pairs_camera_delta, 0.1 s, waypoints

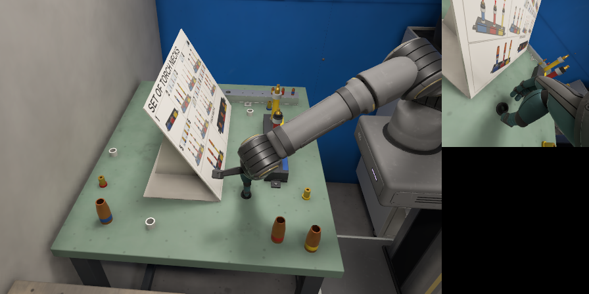R 63 91 807, -1 77 64, 8 -64 76, 36, tips 13 15 105, 20 63 105, 5 64 105. Base. Camera 627, 0 -77 -64

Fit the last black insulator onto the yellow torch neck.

position x=+0 y=+2 z=+1 rotation rx=+0.0 ry=+0.1 rz=-0.1 grip=-4 thumb thumb_x=+0 thumb_y=+4 thumb_z=+0 index index_x=+0 index_y=-3 index_z=+0 middle middle_x=+0 middle_y=-1 middle_z=-1 | base forward=+0 left=-1 turn_left=+0.0
